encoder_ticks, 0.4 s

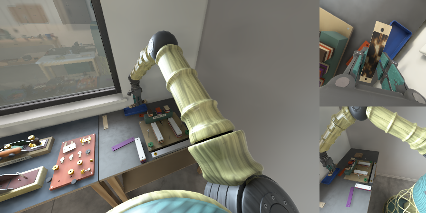R joints 117 14 6 68 -15 -50 89, 924 -346 122, -1 0 -100, 100 2 -1, 35. Torso joints 776. Base. Camera 122 -48 757, 65 -43 -63, -55 -83 0
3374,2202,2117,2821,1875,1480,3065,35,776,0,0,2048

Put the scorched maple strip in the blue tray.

3266,2162,2103,2659,1939,1439,3182,25,776,0,0,2048
